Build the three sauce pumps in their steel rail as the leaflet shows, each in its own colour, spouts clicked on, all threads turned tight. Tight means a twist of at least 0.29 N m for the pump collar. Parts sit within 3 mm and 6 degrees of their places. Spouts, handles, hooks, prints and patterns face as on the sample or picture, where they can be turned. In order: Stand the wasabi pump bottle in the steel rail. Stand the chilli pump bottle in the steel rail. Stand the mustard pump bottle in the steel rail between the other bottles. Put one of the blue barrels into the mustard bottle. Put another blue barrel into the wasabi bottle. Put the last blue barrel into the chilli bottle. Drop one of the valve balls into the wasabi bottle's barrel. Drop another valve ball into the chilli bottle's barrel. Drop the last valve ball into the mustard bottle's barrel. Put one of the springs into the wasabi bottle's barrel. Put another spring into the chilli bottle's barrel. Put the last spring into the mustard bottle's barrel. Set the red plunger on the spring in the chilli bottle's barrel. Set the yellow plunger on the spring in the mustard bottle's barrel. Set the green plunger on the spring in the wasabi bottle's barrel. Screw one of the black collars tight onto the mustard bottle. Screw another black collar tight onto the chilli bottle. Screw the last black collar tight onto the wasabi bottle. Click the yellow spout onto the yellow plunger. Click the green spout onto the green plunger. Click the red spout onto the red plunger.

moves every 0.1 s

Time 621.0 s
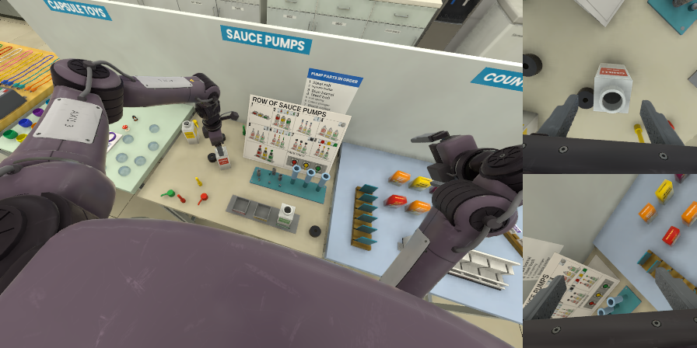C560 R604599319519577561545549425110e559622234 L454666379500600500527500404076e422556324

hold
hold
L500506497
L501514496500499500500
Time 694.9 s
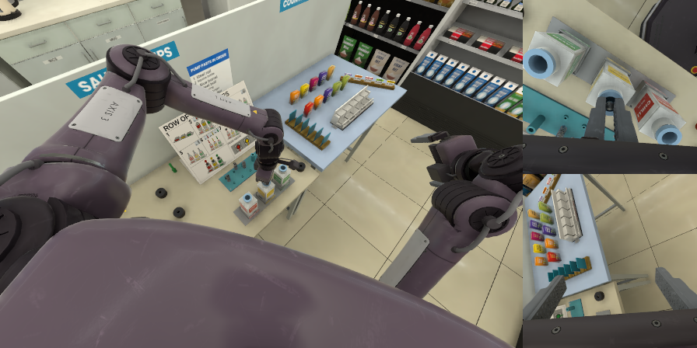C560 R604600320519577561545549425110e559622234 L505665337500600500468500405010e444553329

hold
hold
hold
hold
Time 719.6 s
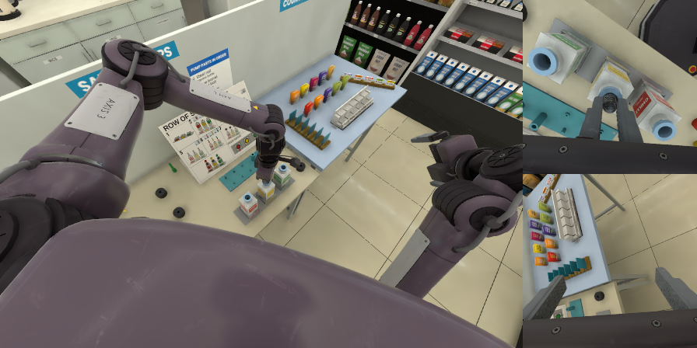C560 R604600320519577561545549425110e559622234 L506661337500600500468500405017e444551329

L500511499e507504500
L500506500
L499501499
hold
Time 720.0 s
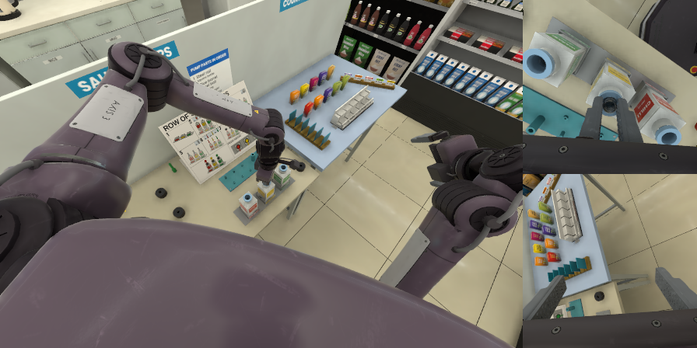C560 R604600320519577561545549425110e559622234 L506665337500600500468500405017e445552329

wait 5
L499500499
hold
hold
hold
L500499499500500500516
hold
hold
L499499499
hold
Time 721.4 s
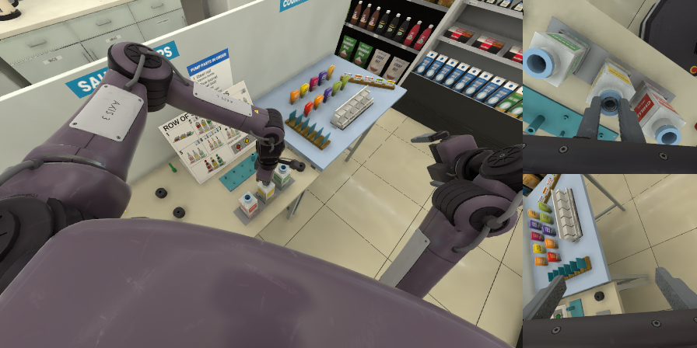C560 R604600320519577561545549425110e559622234 L505665338500600500468500405028e445552329

hold
hold
hold
hold
L499498499
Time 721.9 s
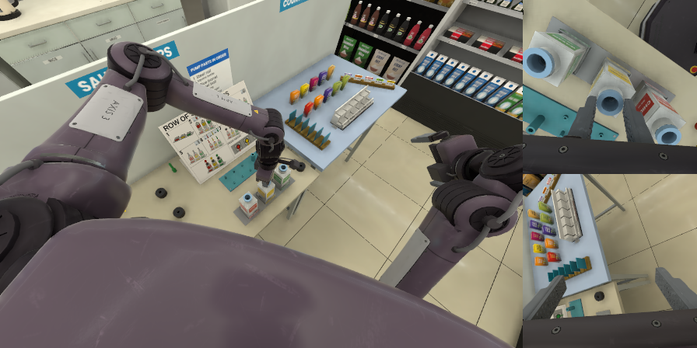C560 R604600320519577561545549425110e559622234 L505664338500600500468500405033e445552329

L498491498500500500497
L494484496500499500500
L486480491500498500500
L478481486500497500500
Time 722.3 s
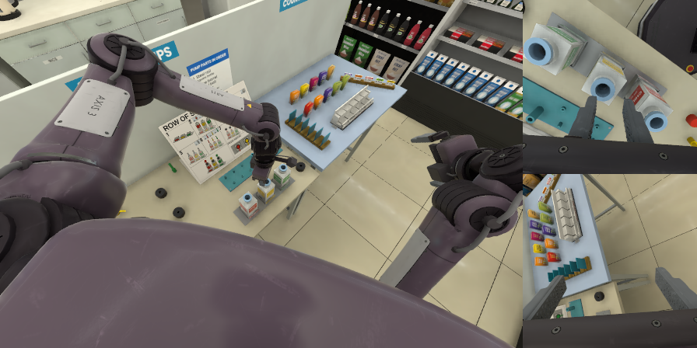C560 R604600320519577561545549425110e559622234 L501658335500600500470500405030e440549329

L478487487500497500500
L484493490500498500500
L492497495
hold
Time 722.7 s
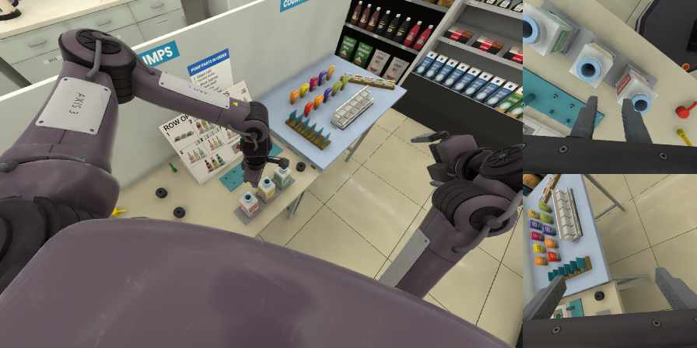C560 R604599320519577561545549425110e559622234 L496655332500600500472500404030e433547328

hold
hold
hold
B492500504
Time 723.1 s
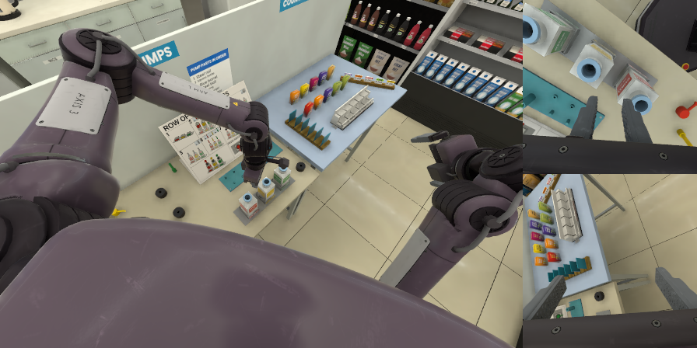C560 R604600320519577561545549425110e559622234 L496655332500600500472500404030e433547328

B479499512
B465498520
B454497526
B445496530
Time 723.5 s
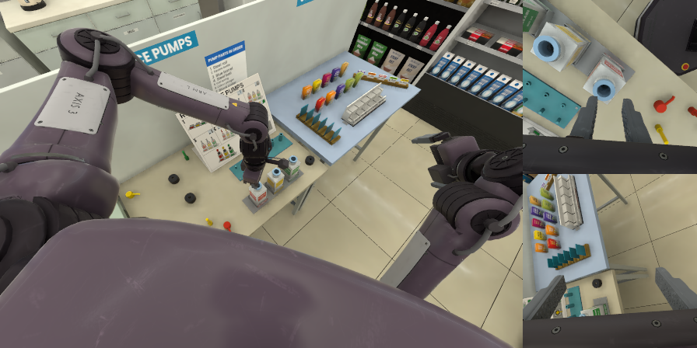C561 R603599318519577561545549425110e559622234 L495655330500600500472500404030e434546330

B441496533
B442496533
B446496531
B454496526
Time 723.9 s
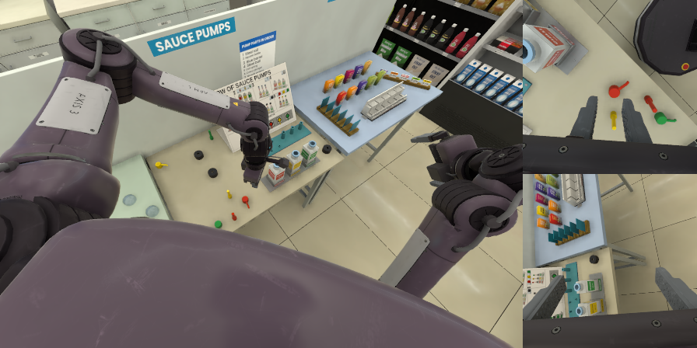C560 R604599320519576562545549425110e560622235 L496655332500600500472500404030e434547329

B465497520
B478499513
B491500506
hold
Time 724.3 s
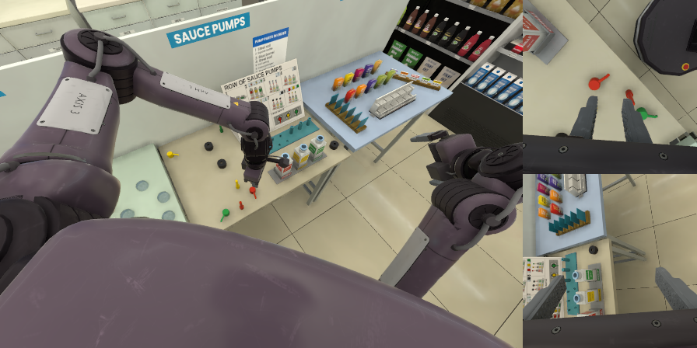C560 R604599321519576562545549426110e560622236 L496655333500600500472500404030e434547330

hold
hold
hold
hold
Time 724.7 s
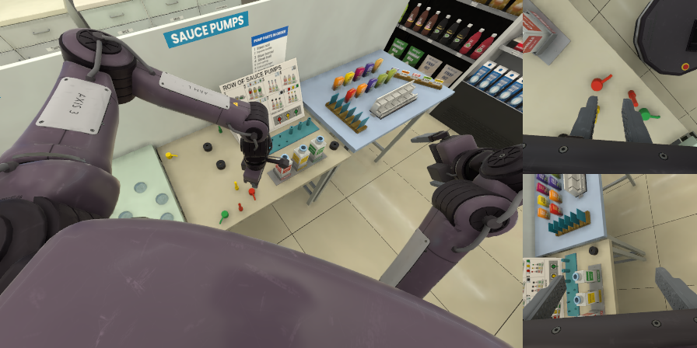C560 R604600319519577561545549425110e559622234 L496655331500600500472500404030e433547327

hold
hold
L500500501500499500500
hold
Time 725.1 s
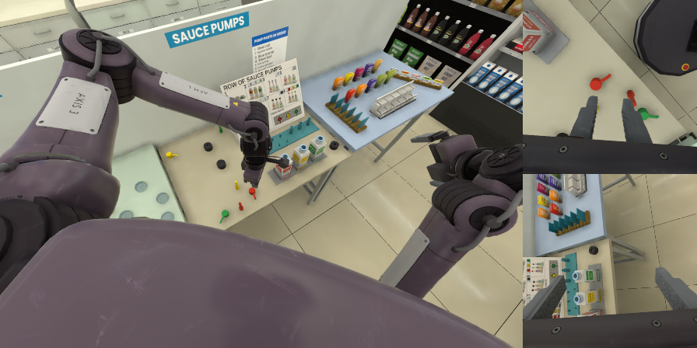C560 R604600320519577561545549425110e559622234 L496655332500600500473500404030e433547328

L499500499
L496504496500497500500
L492509494500494500500
L488514492500490500500
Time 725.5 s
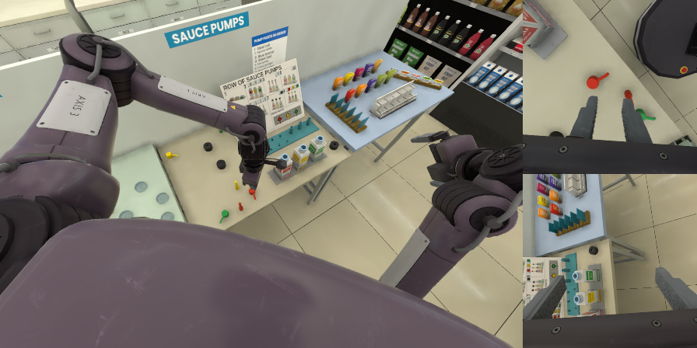C560 R604599320519577562545549425110e559622234 L493658331500600500479500402030e432548328

L485518491500486500500
L484520490500485500500
L483521490500484500500
L483522490500484499500
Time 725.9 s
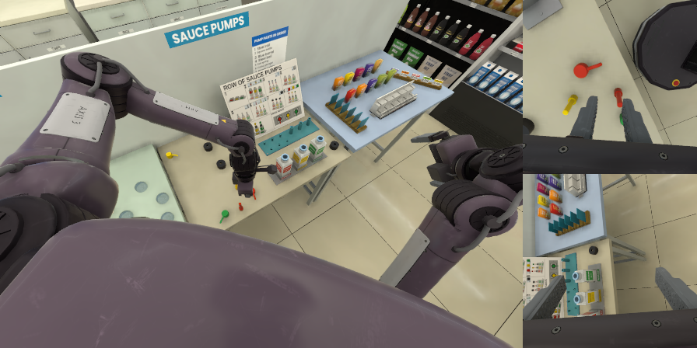C560 R604600320519577561545549425110e559622234 L486667326500600500503500400030e427554326

L483522490501484500500
L484520490501485500500e492510496
L486519492500487500500
L491515494500490500500
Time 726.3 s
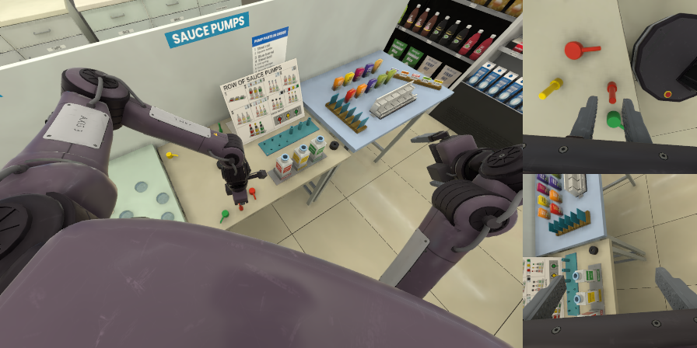C560 R604600320519577561545549425110e559622234 L480677323500600500524500403030e422560324

L495511496500493500500
L497505498500496500500
L499501499
hold
hold
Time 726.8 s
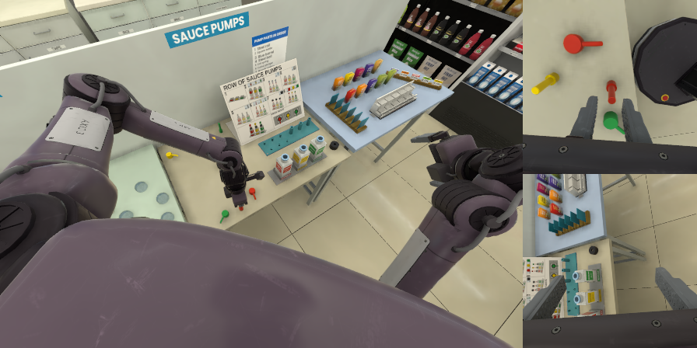C560 R604600320519577561545549425110e559622234 L479679322500600500529500404030e421562323

L499505497
L498512496
L498518496
L500521498
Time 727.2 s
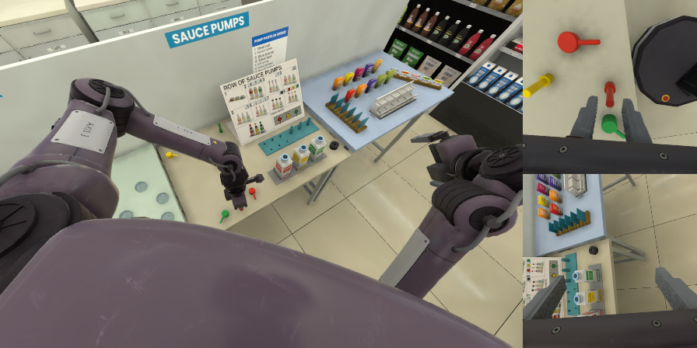C560 R604600320519577561545549425110e559622234 L479684321500600500529500404030e422565323

L500519499
L500514500
L500507499
hold
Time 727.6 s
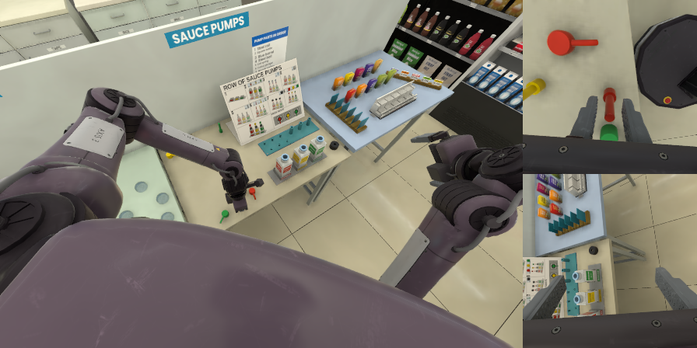C560 R604600320519577561545549425110e559622234 L479691321500600500529500404030e424569322

hold
L500499500500500500470
L500499500
hold
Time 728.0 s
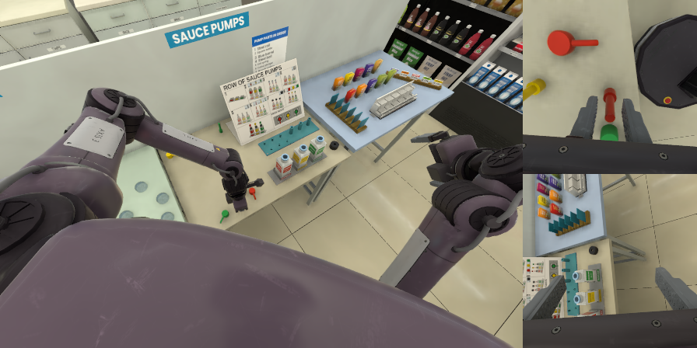C560 R604600320519577561545549425110e559622234 L479691321500600500529500404030e425569322

hold
hold
hold
hold
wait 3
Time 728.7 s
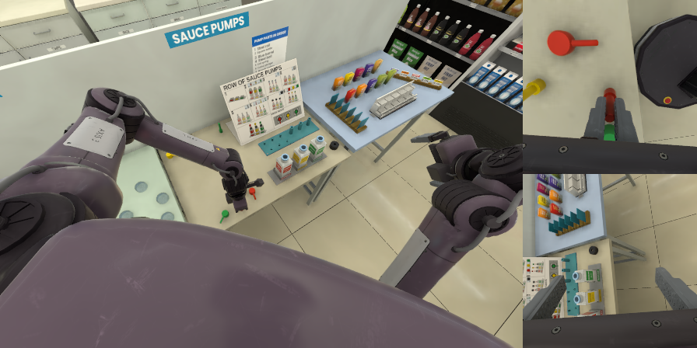C560 R604600320519577561545549425110e559622234 L479690321500600500529500404010e424569322

L500488500e498491502
L503475502500501500500e495484503
L511466510500504500500e501481505
L520463518500506500500e510479508
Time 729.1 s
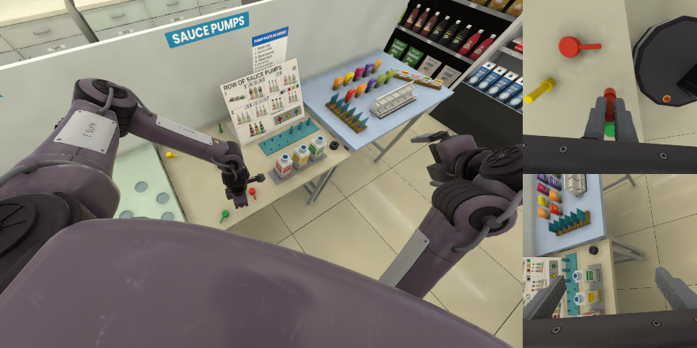C560 R604600320519577561545549425110e559622234 L481681324500600500526500404010e424563323

L527465525500506500500
L532469529500506500500
L534473531500506500500
L535476532500506501500
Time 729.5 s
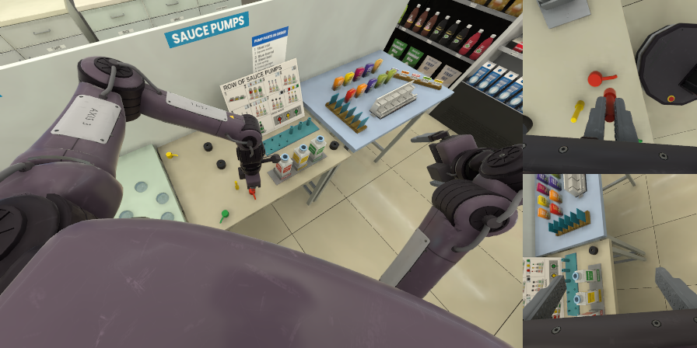C560 R604600320519577561545549425110e559622234 L494667337501600500517500402010e432556327

L535477533500506500500
L535478533501506500500e537490504
L535479533501506500500e541489502
L536479534501507500500
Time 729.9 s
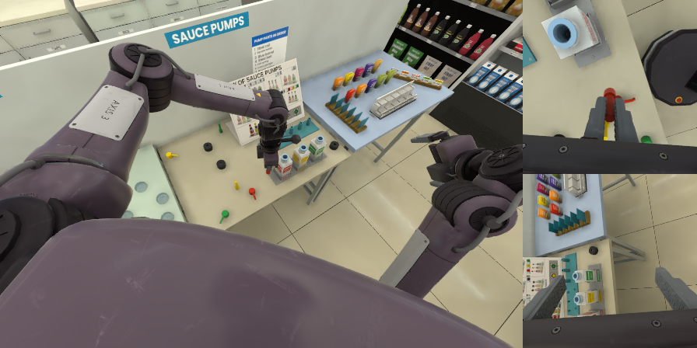C560 R604600320519577561545549425110e559622234 L509658352500600500508500400010e449552329

L535481533500506500500
L532484531500505500500
L525492524501505500500
L516500516
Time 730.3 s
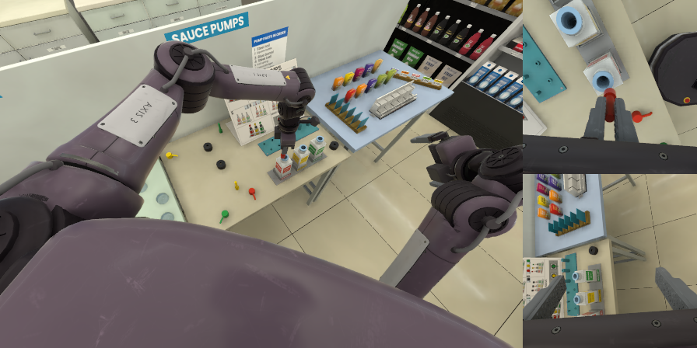C560 R604600319519577561545549425110e558622234 L522652365500600499500499400010e467552327

L507501507501501499500
hold
hold
L498500499
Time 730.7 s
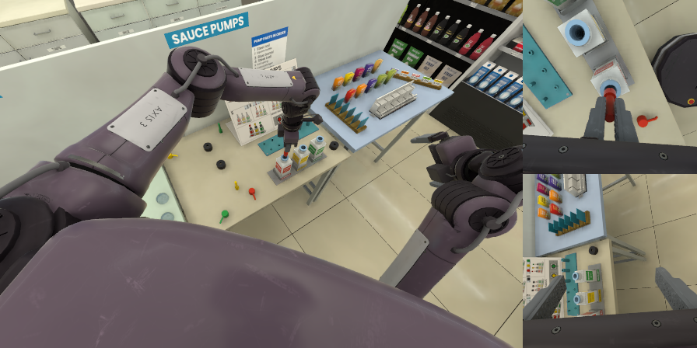C560 R604600319519577561545549425110e558622234 L525652368500600500498500400010e470552326

hold
hold
hold
hold
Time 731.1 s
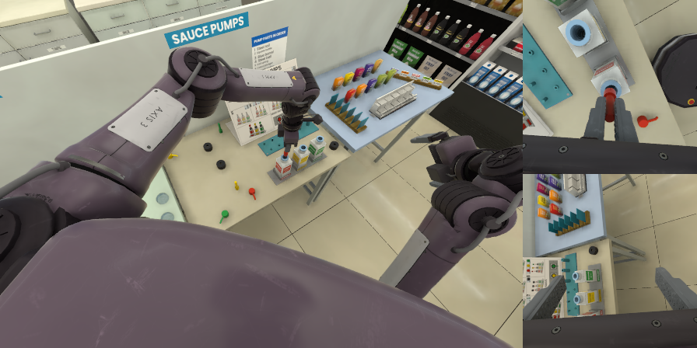C560 R604600319519577561545549425110e558622234 L525653368500600500498500400010e471553326

L497499498
L497499498
L498499498
hold
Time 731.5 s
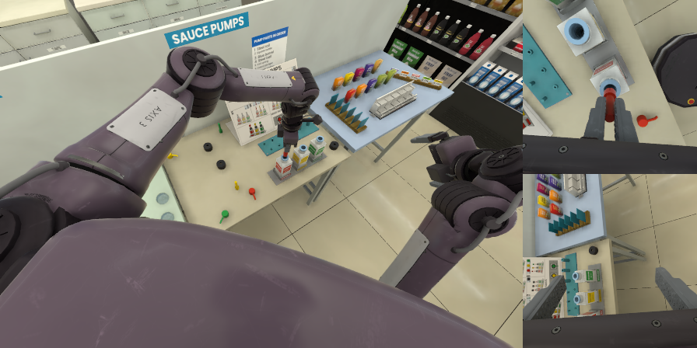C560 R604600319519577561545549425110e558622234 L525653368500600500498500400010e470553326

hold
L499503499
L500507498
L500511498
L499513499
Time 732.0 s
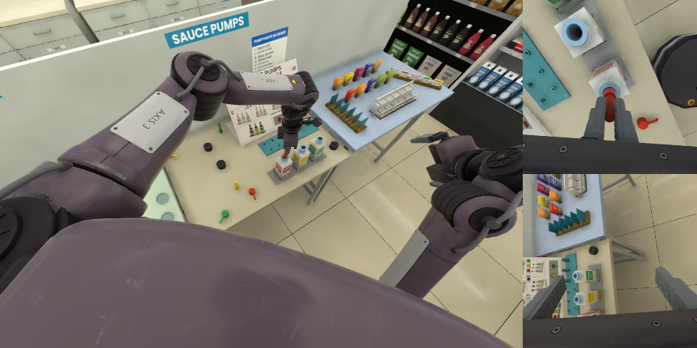C560 R604600319519577561545549425110e558622234 L525656368500600500498500400010e471555326

L498514499
L499513498
L499513498
L499511498
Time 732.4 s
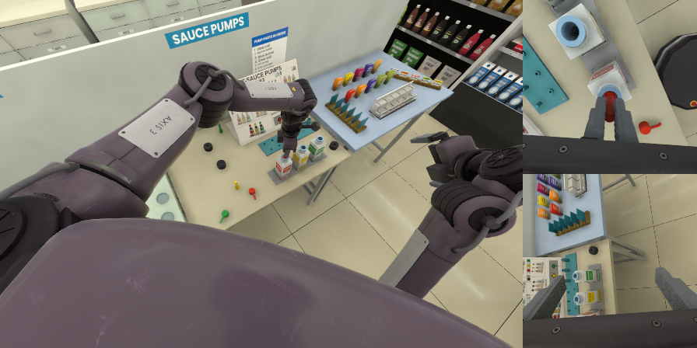C560 R604600320519577562545549425110e558623234 L525661368500600500498500400010e473558325

L499508499
L499508499
hold
hold
